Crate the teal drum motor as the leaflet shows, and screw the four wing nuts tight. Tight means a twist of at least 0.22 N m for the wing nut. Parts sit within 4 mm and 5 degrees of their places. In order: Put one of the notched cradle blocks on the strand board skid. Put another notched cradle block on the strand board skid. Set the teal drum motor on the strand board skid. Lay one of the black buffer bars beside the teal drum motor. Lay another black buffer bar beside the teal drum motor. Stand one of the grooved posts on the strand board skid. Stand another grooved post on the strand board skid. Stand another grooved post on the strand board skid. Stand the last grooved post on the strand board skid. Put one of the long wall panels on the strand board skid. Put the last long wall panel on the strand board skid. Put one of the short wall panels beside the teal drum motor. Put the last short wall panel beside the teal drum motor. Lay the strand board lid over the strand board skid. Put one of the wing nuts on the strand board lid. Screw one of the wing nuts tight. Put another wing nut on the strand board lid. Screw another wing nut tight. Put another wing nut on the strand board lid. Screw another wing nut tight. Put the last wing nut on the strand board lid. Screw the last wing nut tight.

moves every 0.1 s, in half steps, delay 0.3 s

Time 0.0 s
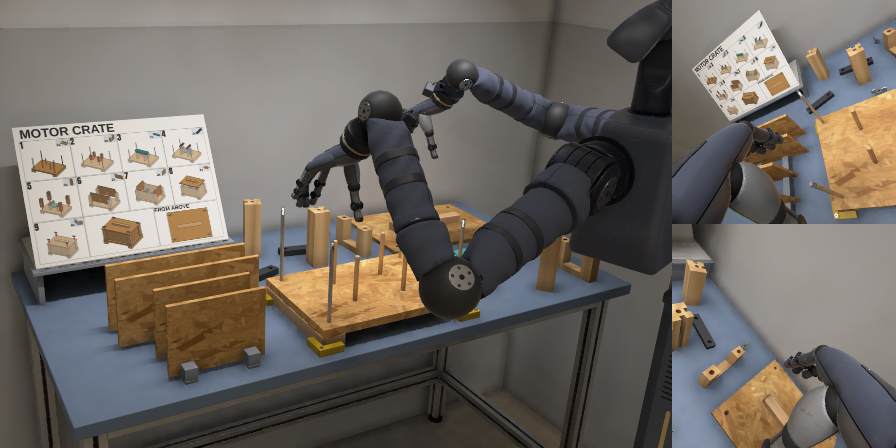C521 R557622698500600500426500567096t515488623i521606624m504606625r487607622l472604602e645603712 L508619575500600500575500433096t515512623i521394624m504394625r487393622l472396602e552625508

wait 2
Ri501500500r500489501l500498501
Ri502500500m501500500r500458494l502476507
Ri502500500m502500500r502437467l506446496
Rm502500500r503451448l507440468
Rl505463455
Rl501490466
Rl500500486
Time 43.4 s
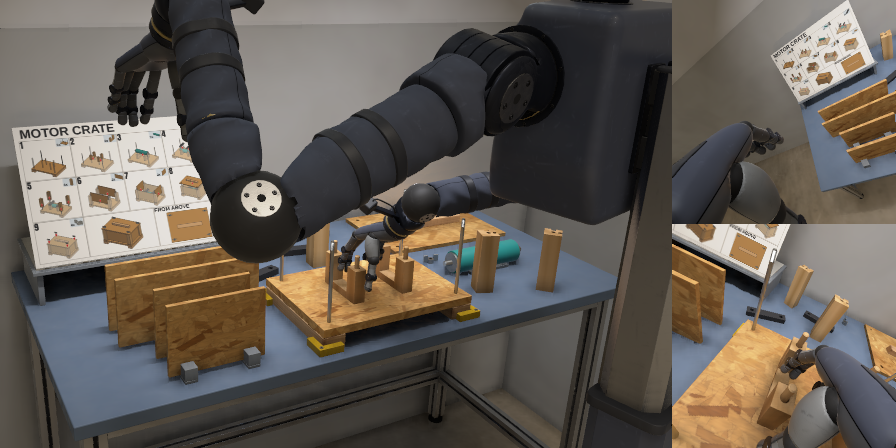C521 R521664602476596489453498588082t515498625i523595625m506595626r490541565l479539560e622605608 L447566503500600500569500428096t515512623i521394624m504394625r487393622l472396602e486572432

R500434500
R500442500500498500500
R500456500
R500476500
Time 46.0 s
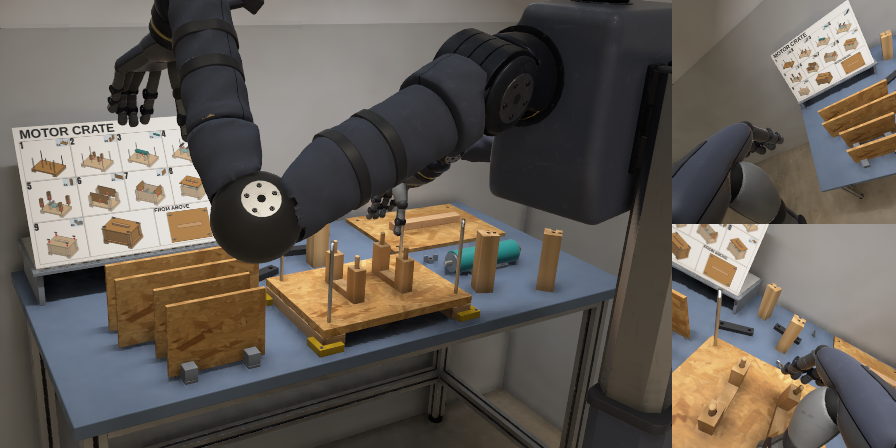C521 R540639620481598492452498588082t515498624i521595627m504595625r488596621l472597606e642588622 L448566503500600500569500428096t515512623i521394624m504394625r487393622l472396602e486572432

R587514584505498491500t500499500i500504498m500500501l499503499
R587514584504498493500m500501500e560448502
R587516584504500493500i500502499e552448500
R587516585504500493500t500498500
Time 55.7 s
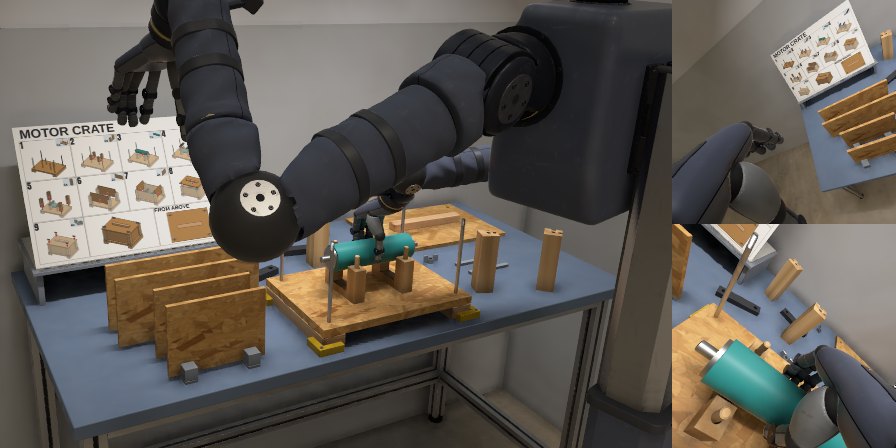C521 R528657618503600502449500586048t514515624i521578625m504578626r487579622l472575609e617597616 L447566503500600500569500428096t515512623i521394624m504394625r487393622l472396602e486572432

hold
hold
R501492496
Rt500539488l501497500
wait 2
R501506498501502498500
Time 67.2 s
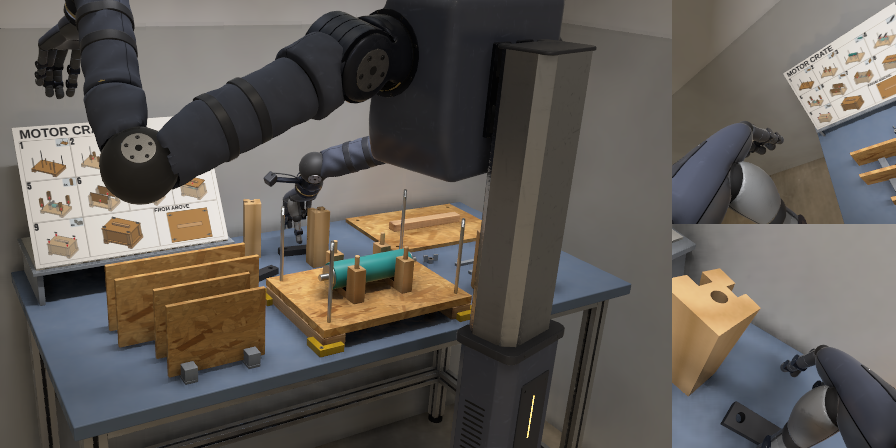C521 R484677696500600500465500594089t515494625i524598627m506599625r490540566l478539560e565597654 L408566544500600500569500428096t515512623i521394624m504394625r487393622l472396602e446572473

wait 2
R500518500
R502536501
R503542499
R500536500
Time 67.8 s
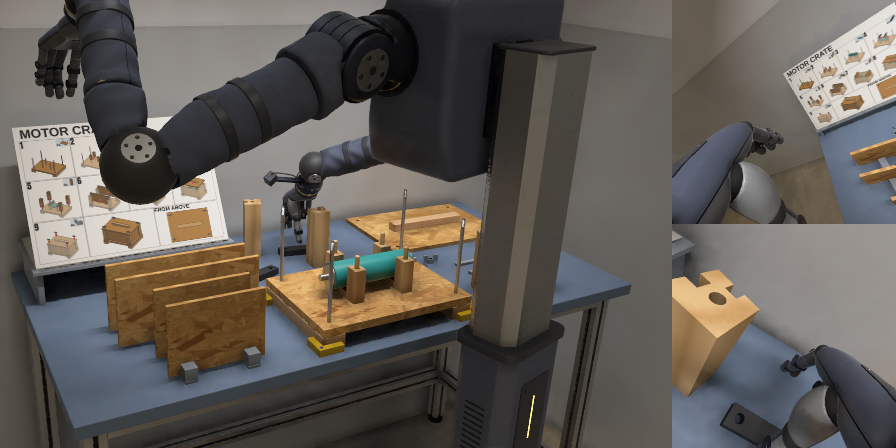C521 R484677696500600500465500594089t515494625i524598627m506599625r490540566l478539560e564597653 L408566544500600500569500428096t515512623i521394624m504394625r487393622l472396602e446572473

R501522498
hold
hold
hold
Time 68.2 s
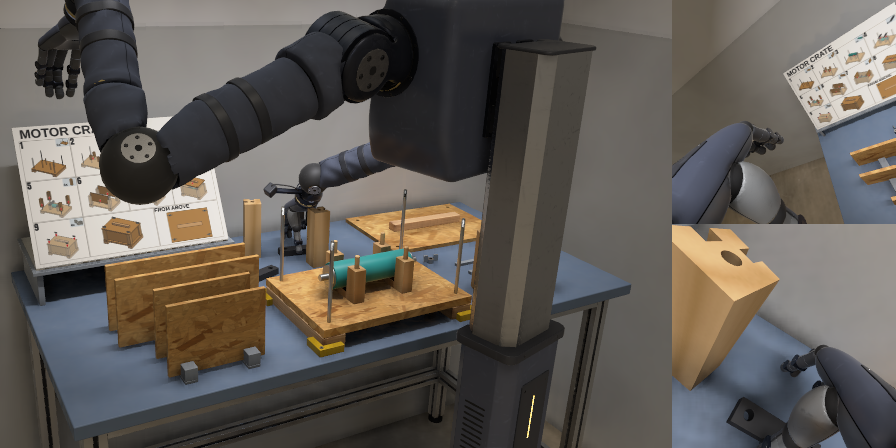C521 R484686696500600500465500594089t515494625i524598627m506599625r490540566l478539560e560599649 L408566544500600500569500428096t515512623i521394624m504394625r487393622l472396602e446572473

hold
Rt500503500i500502499m500496500
Rt500504500m500495500
Rm500495500
Rt500503499i500503498m500495500
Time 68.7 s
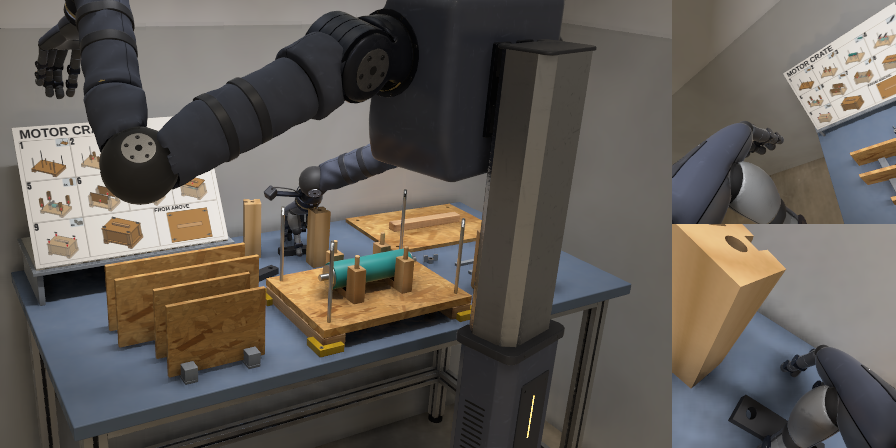C521 R485686696500600500465500594088t515495625i524597627m506598625r490540566l478539560e560599649 L408566544500600500569500428096t515512623i521394624m504394625r487393622l472396602e446572473

Rt500503500i500504498m500495500
Rt500504500i500504498m500495500
Rt500505500i500509498m500495500
Rm500495500
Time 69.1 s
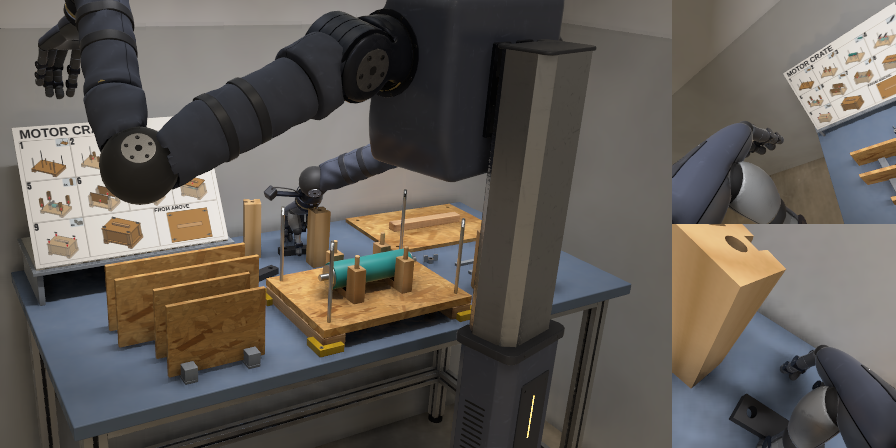C521 R485686696500600500465500594079t515500624i523595627m506591625r490540566l478539560e560599649 L408566544500600500569500428096t515512623i521394624m504394625r487393622l472396602e446572473

Rt500504500m500495500
Rt500504500m500495500
Rt500504500m500495500
Rt500504500m500495500
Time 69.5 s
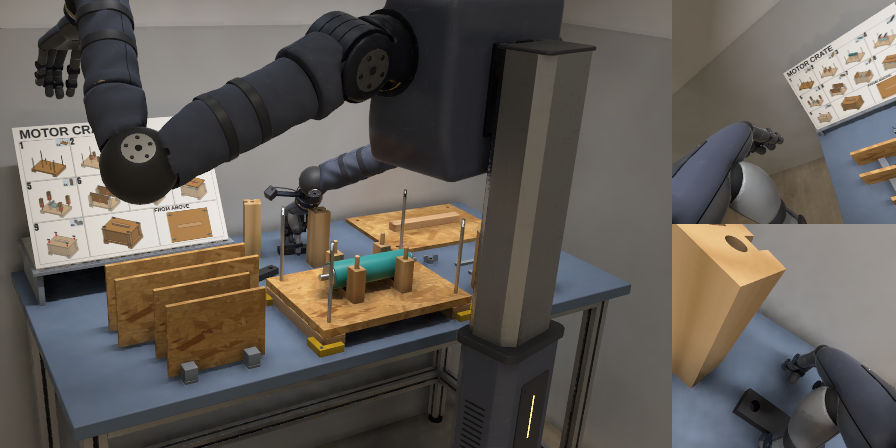C521 R485686696500600500465500594074t515504624i523602626m506585625r490540566l478539560e560599649 L408566544500600500569500428096t515512623i521394624m504394625r487393622l472396602e446572473

Rt500504500m500495500
Rt500504500m500495500
Rt500504500m500495500
Rt500504500m500495500
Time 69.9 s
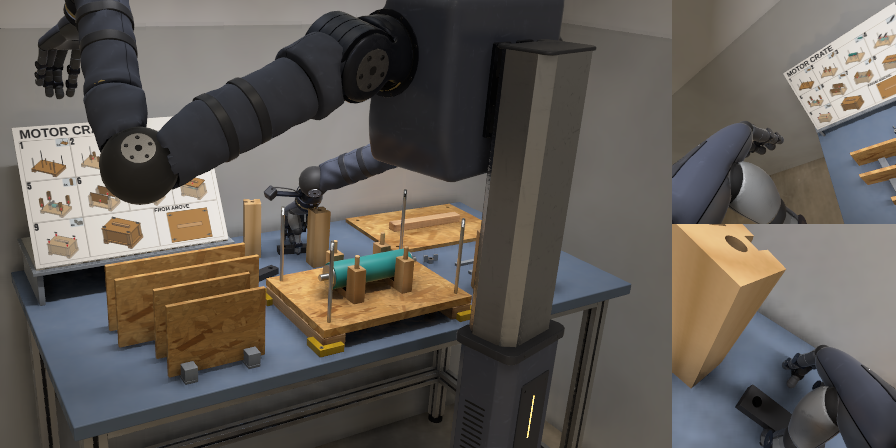C521 R485686696500600500465500594066t515509624i523602626m506579625r490540566l478539560e560599649 L408566544500600500569500428096t515512623i521394624m504394625r487393622l472396602e446572473

Rm500495500
Rt500503500m500495500
Rt500503500m500495500
Rt500503500m500495500
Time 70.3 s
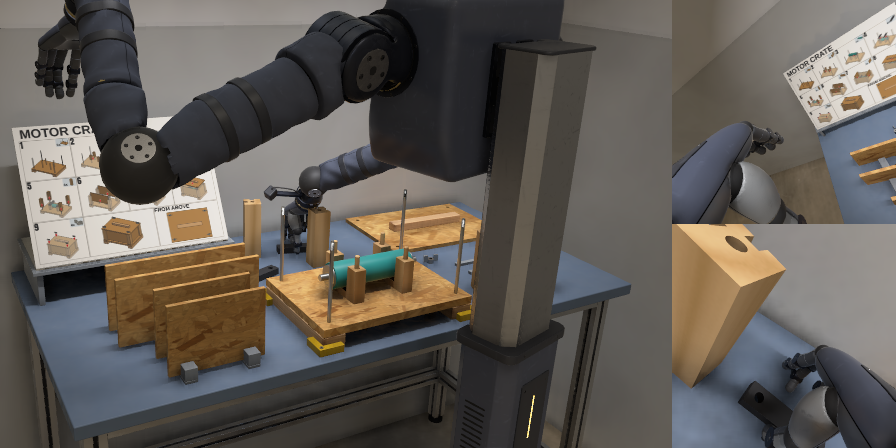C521 R485686696500600500465500594059t515513624i523602626m506572625r490540566l478539560e560599649 L408566544500600500569500428096t515512623i521394624m504394625r487393622l472396602e446572473

Rt500503500m500495500
Rt500503500m500495500
Rt500503500m500495500
Rt500503500m500495500
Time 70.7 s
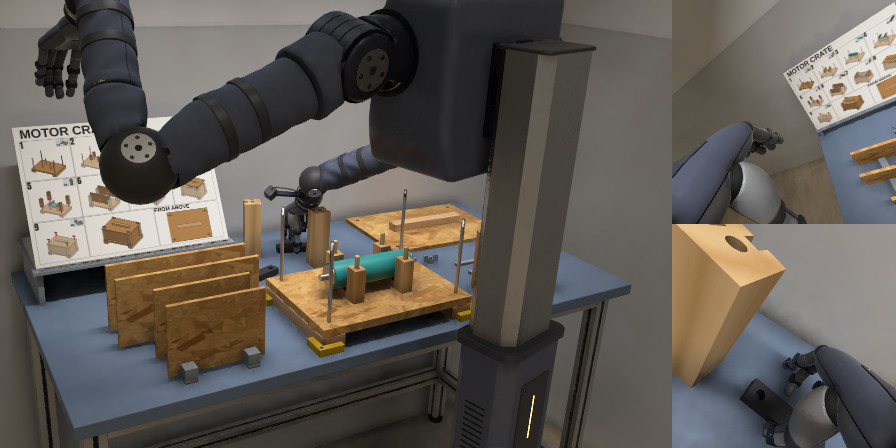C521 R485686696500600500465500594053t515516625i523602625m506566625r490540566l478539560e560599649 L408566544500600500569500428096t515512623i521394624m504394625r487393622l472396602e446572473

Rt500503500m500495500
Rt499503500m500495500
Rt499503500m500495500
Rt500499500m500499500
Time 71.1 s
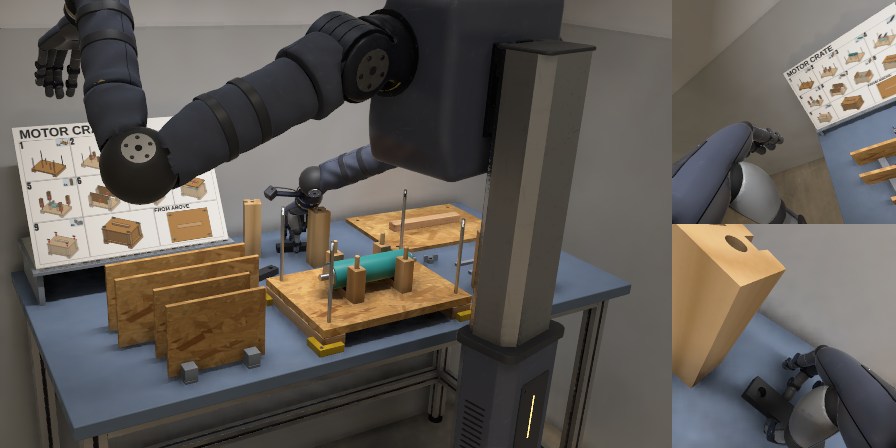C521 R485686696500600500465500594046t516520625i523602625m506560625r490540566l478539560e560599649 L408566544500600500569500428096t515512623i521394624m504394625r487393622l472396602e446572473

R500500500t501508499i500497501m500496498r500500499l501501499
Rt501516496i500493502m500493496r500500497l501500497
Rt502522494i500491502m500490494l501500497
Rt501518495m499489494r500500497l501500497
Rt500516496i500495501m499486494r500500497l501500497
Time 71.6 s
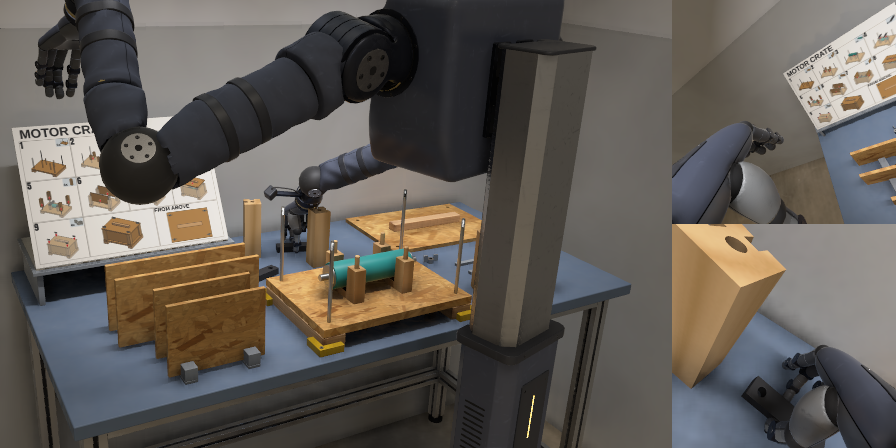C521 R485686696500600500465500594043t516521625i523600626m506558626r490540566l479539559e560599649 L408566544500600500569500428096t515512623i521394624m504394625r487393622l472396602e446572473

Rt498515496m499485493
Rr500500497l500500498
Ri500498500m498484493l500500498
Ri500499500r500501497l500501498
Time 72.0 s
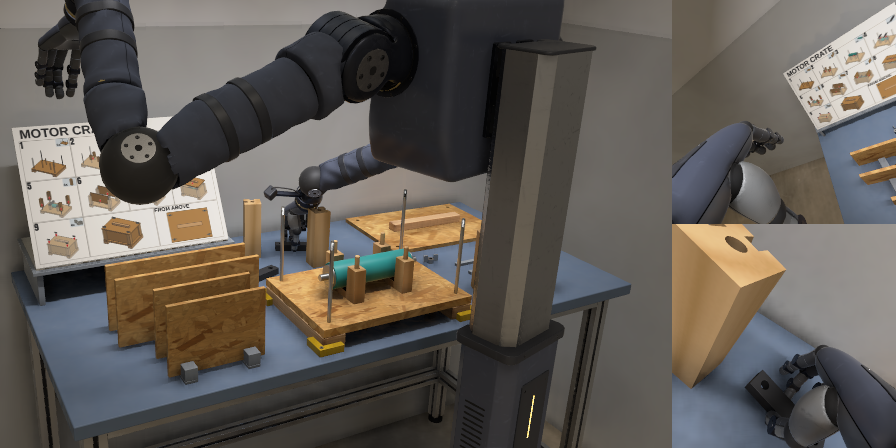C521 R485686696500600500465500594035t518526623i523592628m507560626r490540561l479539555e560599649 L408566544500600500569500428096t515512623i521394624m504394625r487393622l472396602e446572473

hold
hold
Rt497516496r500501498l500501499
hold
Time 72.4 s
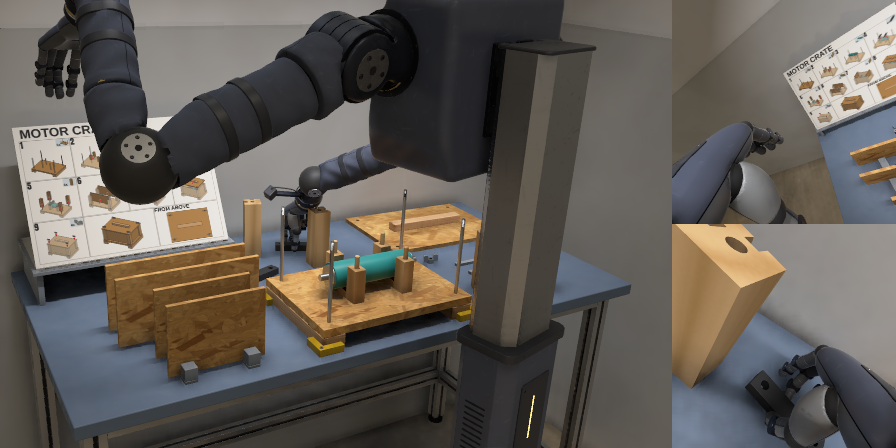C521 R485686696500600500465500594034t518526624i523590628m505559626r490541558l479540553e560599649 L408566544500600500569500428096t515512623i521394624m504394625r487393622l472396602e446572473

hold
Rt496515496m500485492r499501499l500501499
hold
hold
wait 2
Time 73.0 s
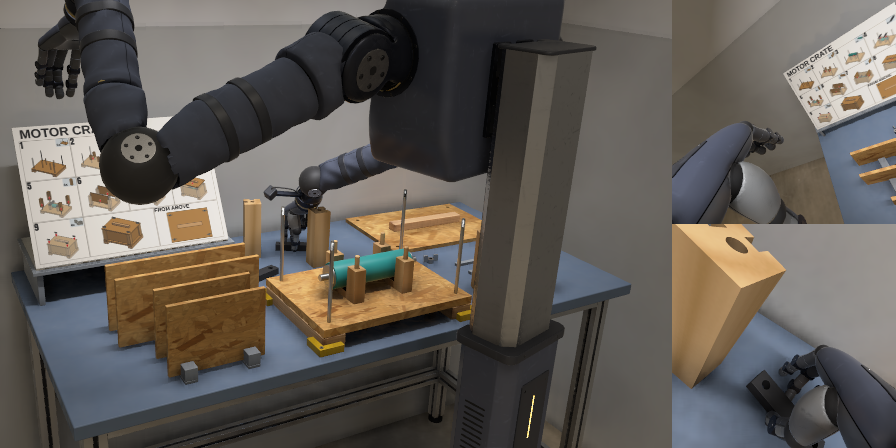C521 R485686696500600500465500594034t517526624i523591628m504559626r490542556l478542551e560599649 L408566544500600500569500428096t515512623i521394624m504394625r487393622l472396602e446572473

Rt495515496i500499500r500501500
hold
hold
hold
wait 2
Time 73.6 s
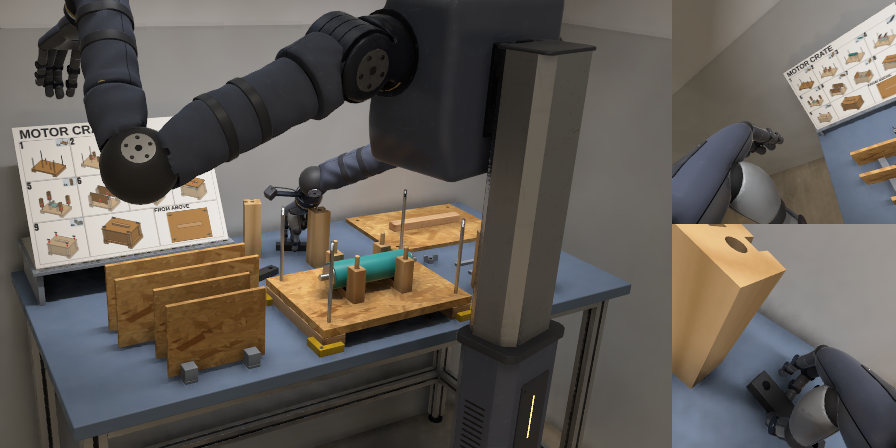C521 R485686696500600500465500594034t516525624i523590628m504559626r490543556l478542551e560599649 L408566544500600500569500428096t515512623i521394624m504394625r487393622l472396602e446572473

hold
hold
Rt495515496m501484492
hold
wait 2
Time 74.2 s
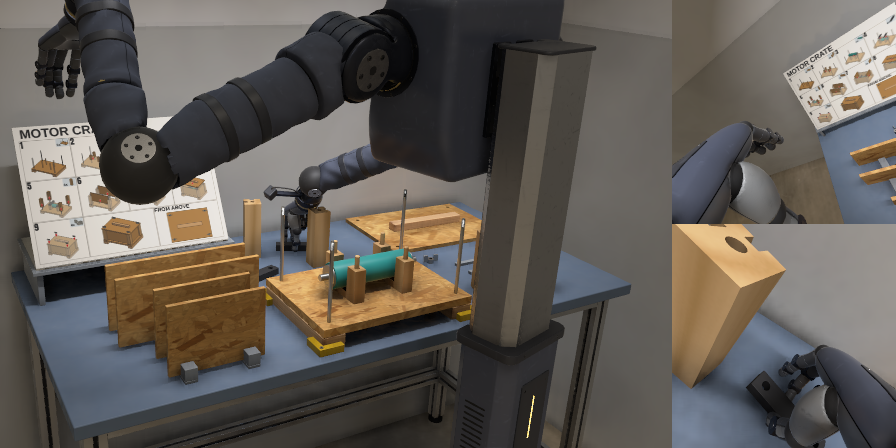C521 R485686696500600500465500594034t516525624i523590628m505559626r490543556l478542551e560599649 L408566544500600500569500428096t515512623i521394624m504394625r487393622l472396602e446572473

Rm499485493
hold
hold
hold
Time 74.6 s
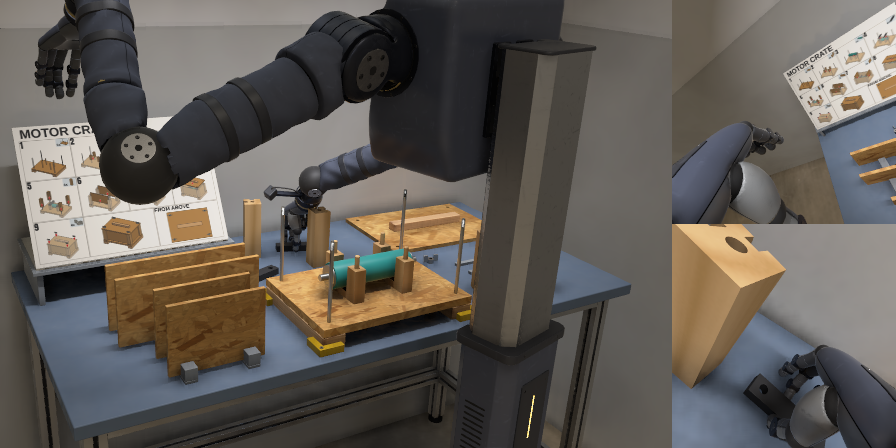C521 R485686696500600500465500594035t514524624i523590628m506559626r490543556l478542551e560599649 L408566544500600500569500428096t515512623i521394624m504394625r487393622l472396602e446572473

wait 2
R500496500
R500472500
R500446500
R499424502t499516496m499484492e534476538
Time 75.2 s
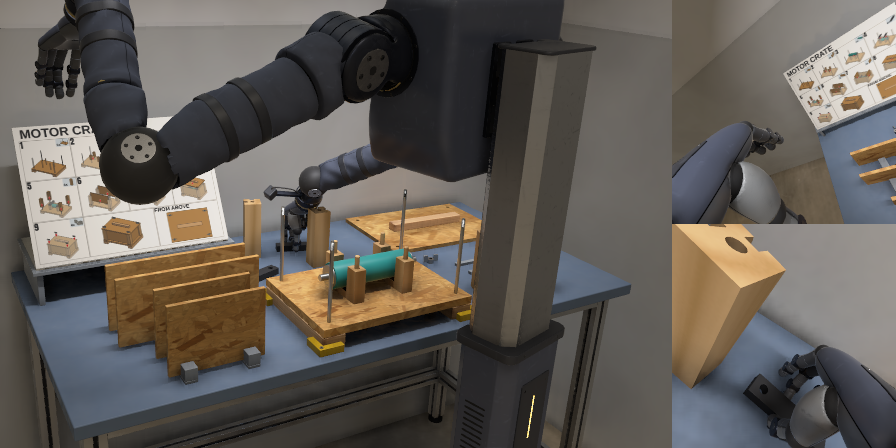C521 R485685696500600500465500594035t514524624i523590628m506559626r490543556l478542551e561599649 L408566544500600500569500428096t515512623i521394624m504394625r487393622l472396602e446572473

R500414500e534472540
R500410500e531472535
R501410498e526472531
R502408492500496500500e528470532
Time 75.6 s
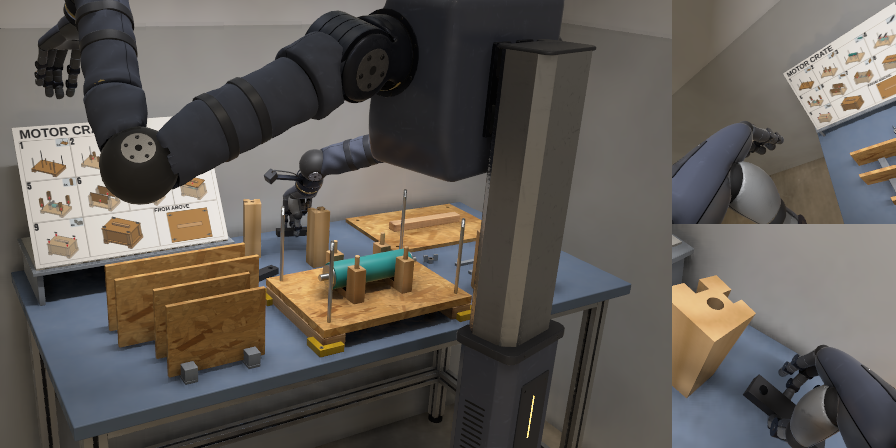C521 R485671696500600500465500594035t514524624i523590628m507559626r490543556l478542551e568595656 L408566545500600500569500428096t515512623i521394624m504394625r487393622l472396602e446572473

R507412479500488500500t500516496
R517428451498472499500
R529450425498458499500
R537474409498450499500
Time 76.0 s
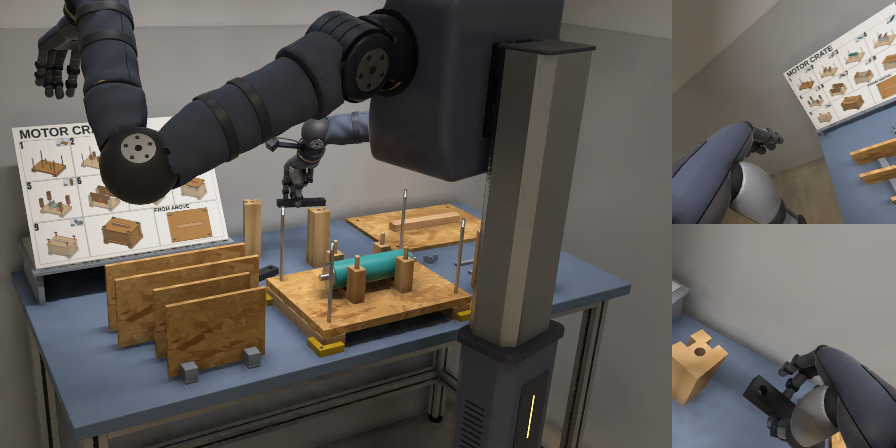C521 R485651694500600501461499592035t514524624i523590628m507559626r490543556l478542551e575589663 L407566545500600500569500428096t515512623i521394624m504394625r487393622l472396602e446572473

R536488402500446500500e565486512
R535494400500444500500
R535496400498442499500t501516496m498484491
R535496400498442499500
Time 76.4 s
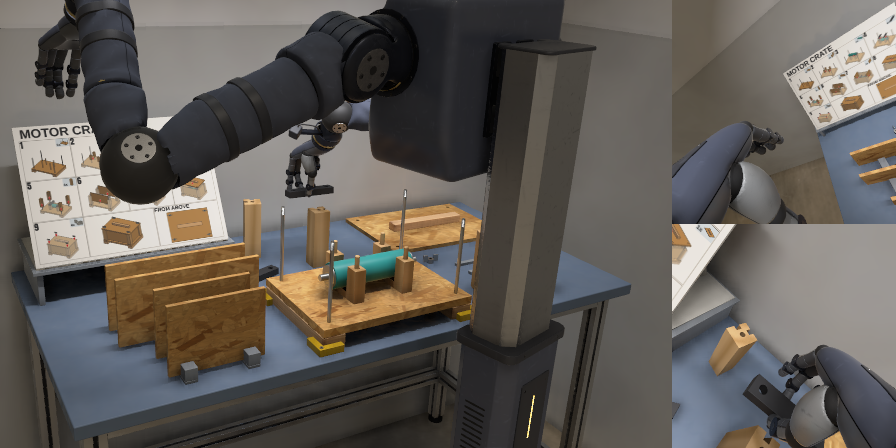C521 R492644676500600501432499573035t514524624i523590628m507559626r490543556l478542551e590586666 L408566544500600500569500428096t515512623i521394624m504394625r487393622l472396602e446572473

R537496401498444499500
R538496399498444499500e529482507
R537494401498444499500
R535494402498444499500t497517496
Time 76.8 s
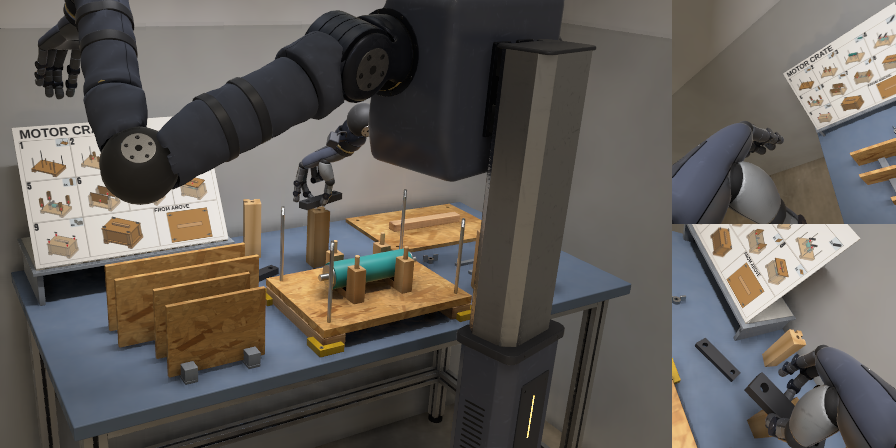C521 R500642654500600501408499538035t517524624i523590628m505558625r490543556l478542551e600584667 L408566545500600500569500428096t515512623i521394624m504394625r487393622l472396602e447572473

R535494400498444499500
R535494400500444500500
R536494402500444500500
R535496402498444499500e481492507
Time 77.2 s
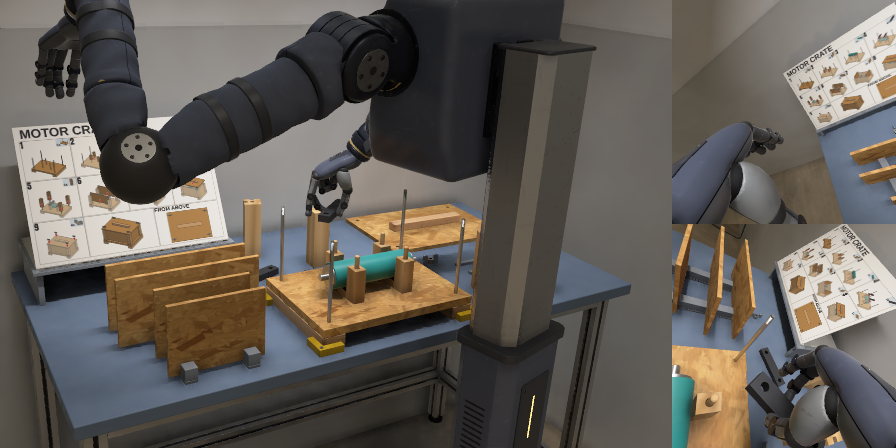C521 R508641632500600500400500497034t517524624i523590628m505558625r490543556l478542551e604581669 L408566545500600500569500428096t515512623i521394624m504394625r487393622l472396602e446572473

R532502409498450499500e473494506
R521522439498466499500e480508498
R511540472498484499500e490518491
R505530491500494500500t496516495
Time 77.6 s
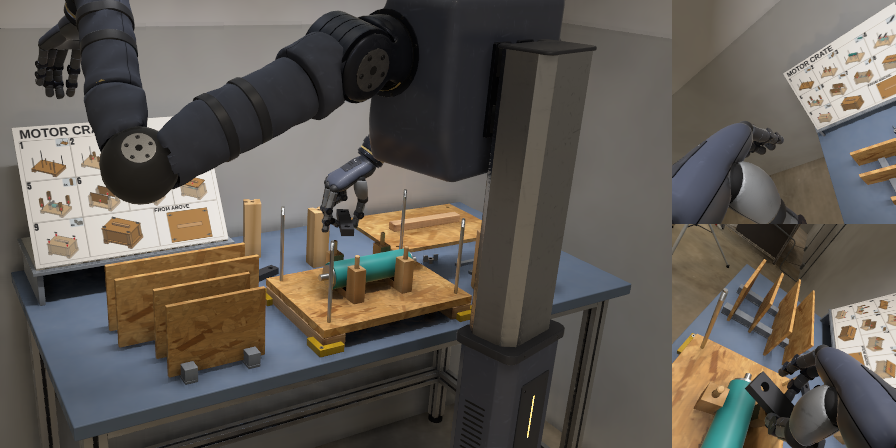C521 R516641611500600501409500458034t517524624i523590628m505558625r490543556l478542551e601580670 L408566544500600500569500428096t515512623i521394624m504394625r487393622l472396602e446572473

R503510497500498500500
hold
hold
R497500501500496500500
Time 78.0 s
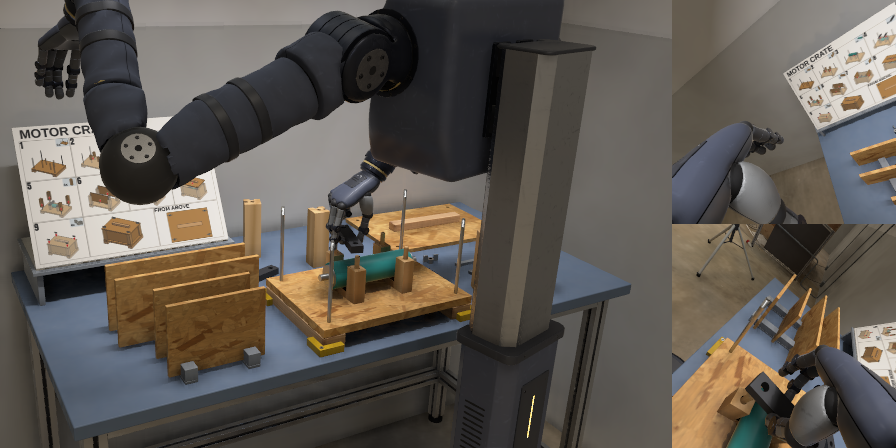C521 R517646607500600500413500451035t516524624i523590628m505558625r490543556l478542551e599582668 L408566545500600500569500428096t515512623i521394624m504394625r487393622l472396602e446572473

R497502501499490502500
R500504500499486502500
R501504498497486501500
R501502498497488501500
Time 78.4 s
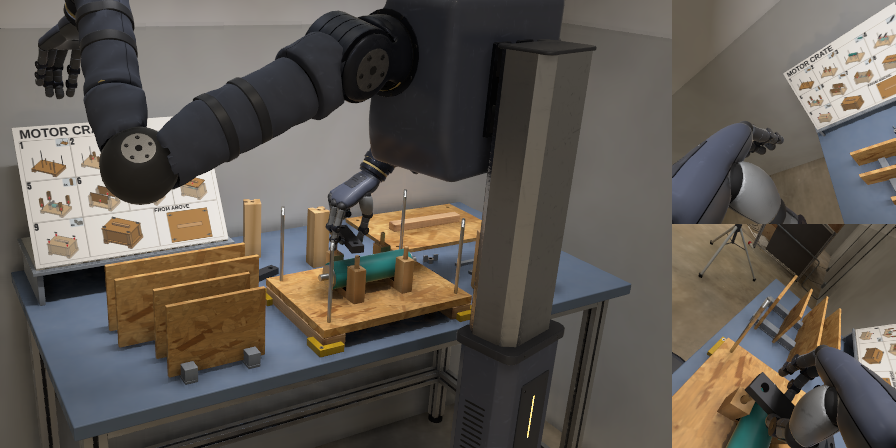C521 R517646607499600500415499448035t516524624i523590628m505558625r490543556l478542551e599581669 L408566544500600500569500428096t515512623i521394624m504394625r487393622l472396602e446572473

R501502498499488502500
R501502498499486502500
R500502500499486502500
R500504500499488502500
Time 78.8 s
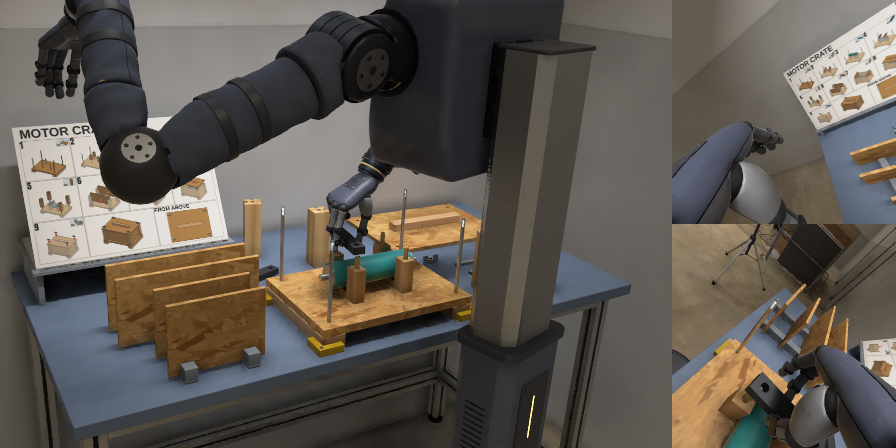C521 R517647607498600499420498440035t516524624i523590628m505558625r490543556l478542551e597579670 L408566544500600500569500428096t515512623i521394624m504394625r487393622l472396602e446572473

R500504500499488502500
hold
Rt496516496
hold
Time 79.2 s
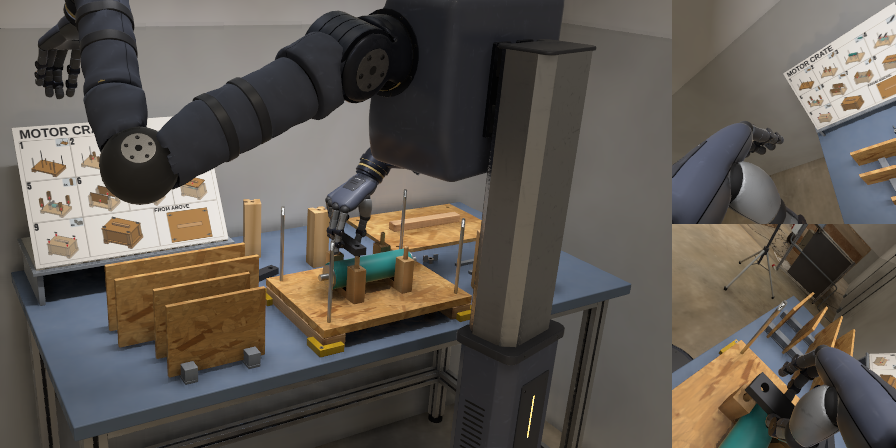C521 R517648607497600498427497432035t516524624i523590628m505558625r490543556l478542551e595577671 L408566545500600500569500428096t515512623i521394624m504394625r487393622l472396602e446572473

hold
hold
hold
R501500498
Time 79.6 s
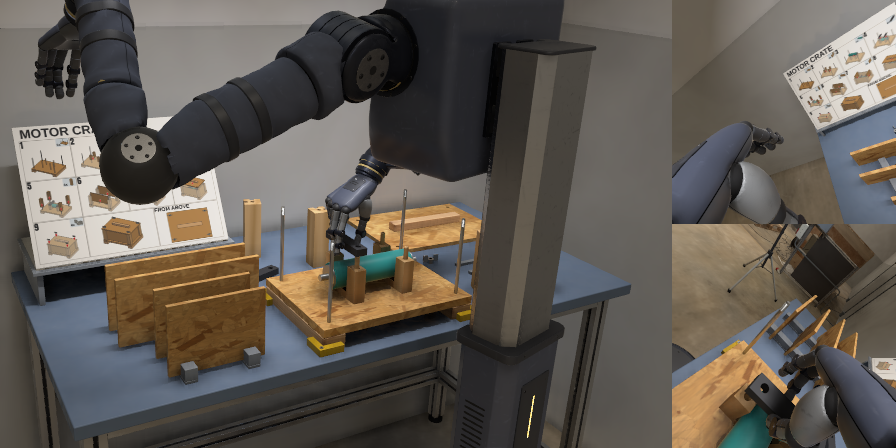C521 R517648607497600498427496431035t515524624i523590628m505558625r490543556l478542551e595577671 L408566544500600500569500428096t515512623i521394624m504394625r487393622l472396602e446572473

hold
R501500498500498500500
hold
hold
R500500500500502500500
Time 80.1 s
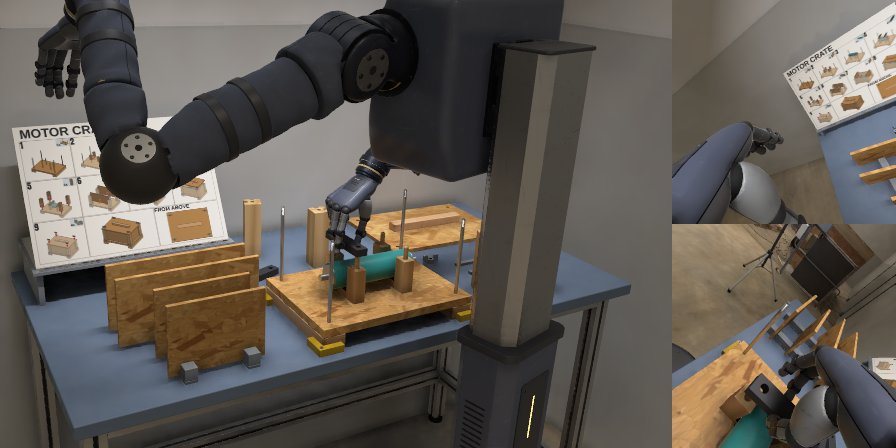C521 R517648607497600498427496431035t515524624i523590628m505558625r490543556l478542551e595577671 L408566544500600500569500428096t515512623i521394624m504394625r487393622l472396602e446572473

R500500500498504499500
R503502499498508499500
R502506501
R503508499
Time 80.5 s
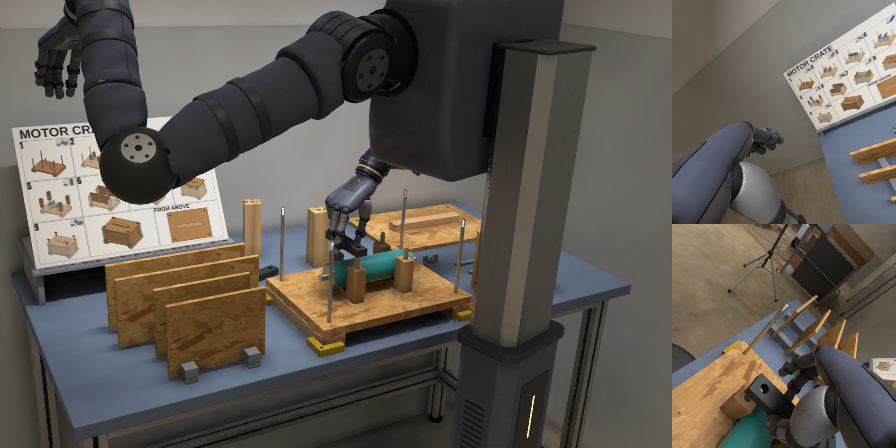C521 R517648606497600498427496432035t515524624i523590628m505558625r490543556l478542551e595577671 L408566544500600500569500428096t515512623i521394624m504394625r487393622l472396602e446572473

R500510500
R500510500
hold
hold
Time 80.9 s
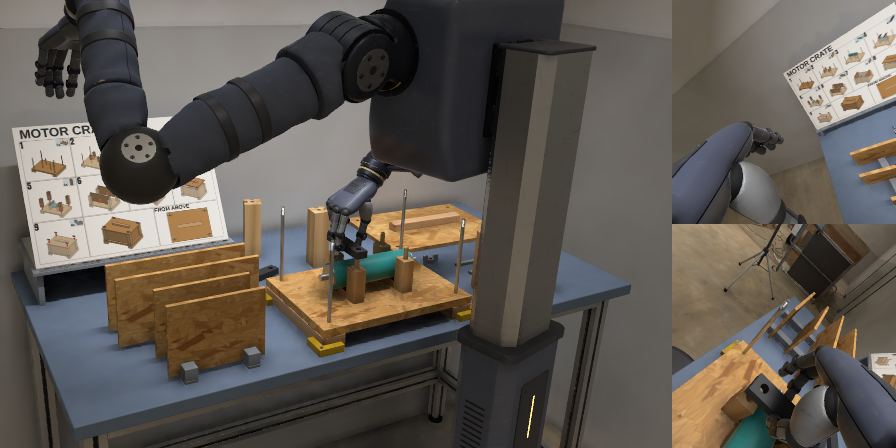C521 R517650606497600497425496434035t514524624i523590628m505558625r490543556l478542551e596579671 L408566544500600500569500428096t515512623i521394624m504394625r487393622l472396602e446572473

hold
R500514500497500501500
R500528500
R500528500
R500520500
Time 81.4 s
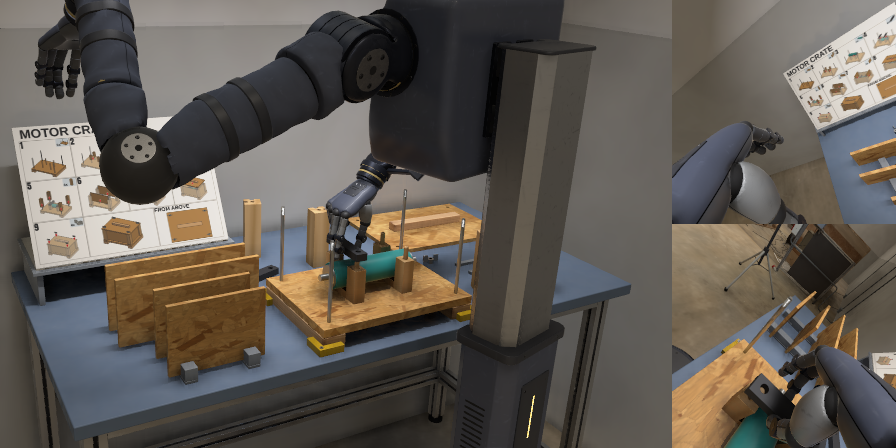C521 R517651606497600497425496434035t515524624i523590628m505558625r490543556l478542551e596579670 L408566544500600500569500428096t515512623i521394624m504394625r487393622l472396602e446572473

R500510500
hold
R500504500500502500500
hold
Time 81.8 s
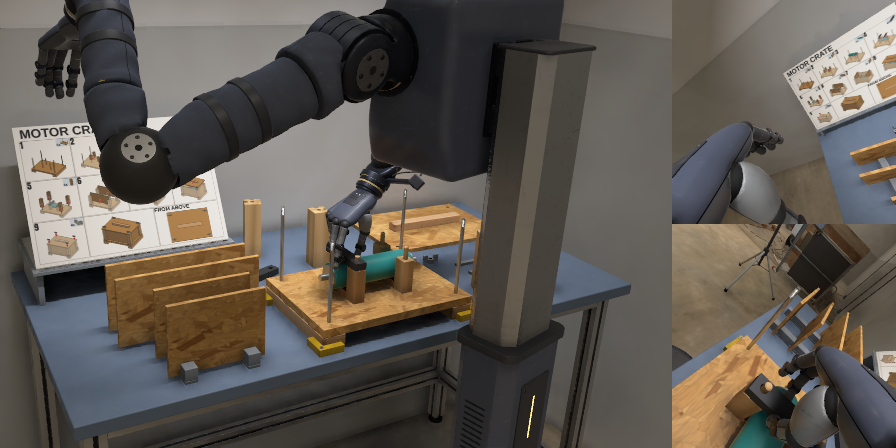C521 R517656606496600496425495434035t515524624i523590628m505558625r490543556l478542551e596581669 L408566545500600500569500428096t515512623i521394624m504394625r487393622l472396602e446572473

R500504500500500500500
R500500500
hold
hold
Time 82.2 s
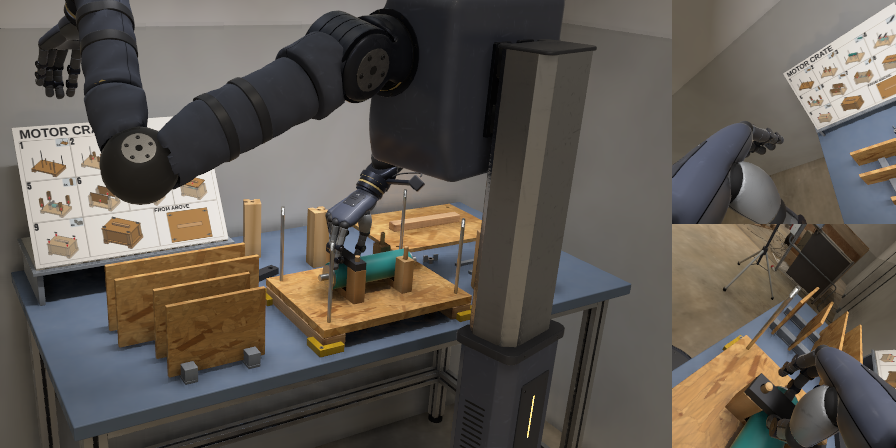C521 R517656606496600496425495434035t514524624i523590628m505558625r490543556l478542551e596581669 L408566544500600500569500428096t515512623i521394624m504394625r487393622l472396602e446572473

hold
R500500500
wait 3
Rt497516496
R500502500t498508499m500493497
R500504500t500499500m500500501
Rt500498500i500502500m500502500
Rt500498500
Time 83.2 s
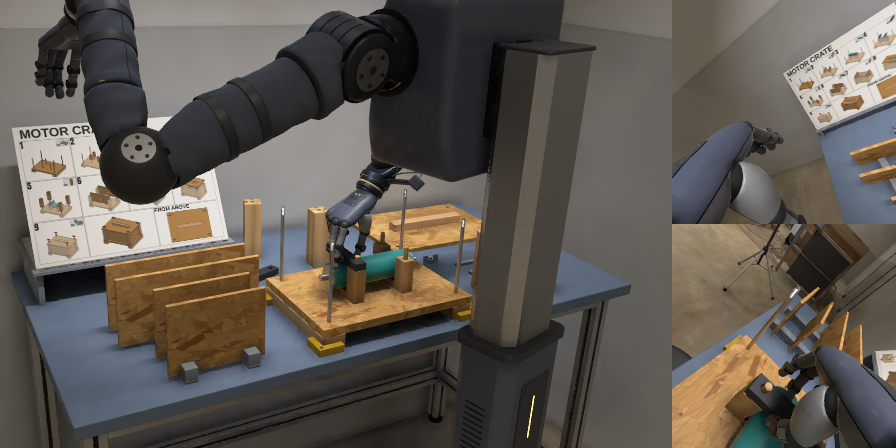C521 R517656606496600496425495434035t514524624i523590628m505558625r490543556l478542551e596581669 L408566544500600500569500428096t515512623i521394624m504394625r487393622l472396602e446572473

Ri500499500m500501499
Ri500496500
Ri500497499
Ri500495499
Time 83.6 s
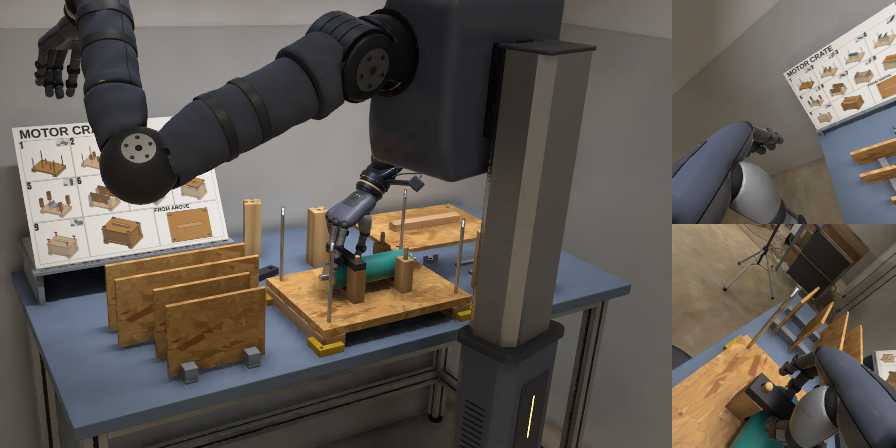C521 R517656606496600496425495434039t515521624i523591628m505560625r490543556l478542551e596581669 L408566544500600500569500428096t515512623i521394624m504394625r487393622l472396602e446572473

Ri500494499
Ri500493499
R500482500i500493499
R500454500i500494499
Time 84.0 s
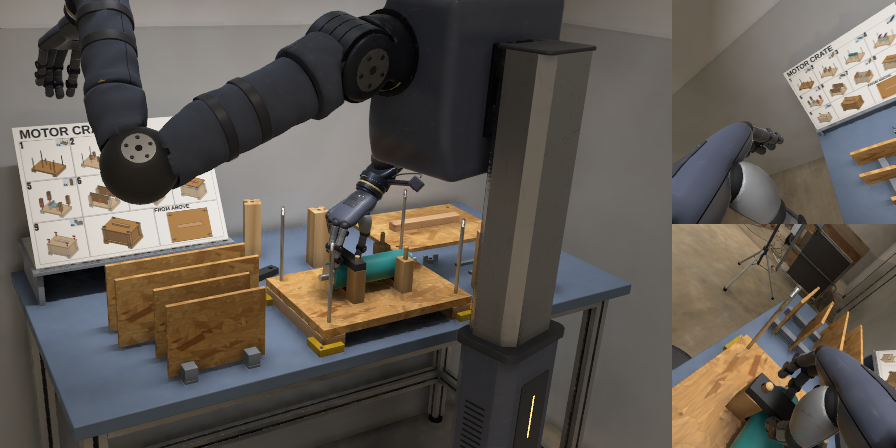C521 R517656606496600496425495434036t515521624i523584627m505561625r490543556l478542551e596581669 L408566544500600500569500428096t515512623i521394624m504394625r487393622l472396602e446572473

R499430502500502500500i500494499
R496416505500504500500t500495500i500497499m500505500r500499502l500499502
R481420519500516500500i500501499m501514500r500497504l500499503
R462438536499534497500m501517500r500498506l501498506
